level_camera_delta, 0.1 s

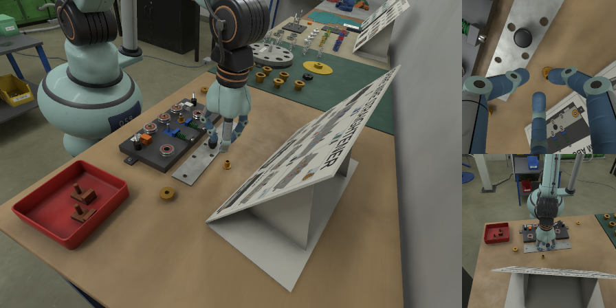R 24 354 420, -1 100 1, 89 1 -45, 27, tips 0 -21 147, 18 10 146, -19 11 147. Base. Camera 423, 8 68 73, 99 -12 0

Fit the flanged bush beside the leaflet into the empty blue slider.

R515511485499500499501t500499500i500500500m500500500 B500500500
